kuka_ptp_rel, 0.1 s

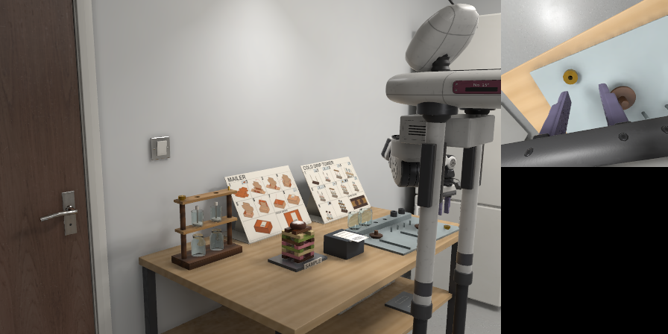R joints 49 94 109 59 76 76 -93, 386 -642 873, 0 0 -100, 22 98 0, 41. Torso joints 682. Base. Camera -399 1370 1419, 69 -70 -17, -71 -70 -1

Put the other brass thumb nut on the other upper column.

PTP_REL {A1 1.07, A2 -0.89, A3 0.34, A4 -1.62, A5 0.40, A6 -0.57, A7 -0.48}
